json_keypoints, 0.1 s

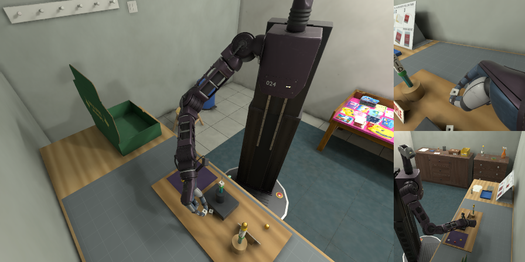R 566 -109 84, 8 71 -70, 99 -12 0, 4, tips 13 27 104, 13 50 105, 5 37 55, -8 34 49, -18 34 44. Base. Camera 864 35 727, -67 -36 -65, -45 89 -2
{"arm": {"points": [556.2, -193.8, 168.2, 554.3, -107.4, 84.1, 577.8, -110.2, 84.1], "thumb": [12.8, 27.3, 104.3], "index": [13.2, 49.7, 105.1], "middle": [5.0, 37.3, 55.0], "ring": [-7.9, 34.0, 49.4], "little": [-17.9, 34.2, 44.2]}, "base": [0.0, 0.0, 0.000]}

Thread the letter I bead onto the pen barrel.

{"arm": {"points": [516.1, -193.2, 212.1, 523.6, -106.5, 128.9, 543.2, -110.5, 128.8], "thumb": [13.5, 34.4, 102.4], "index": [14.0, 43.5, 102.6], "middle": [4.9, 37.2, 54.8], "ring": [-8.0, 34.9, 48.9], "little": [-17.6, 34.1, 44.2]}, "base": [0.0, 0.1, 0.000]}
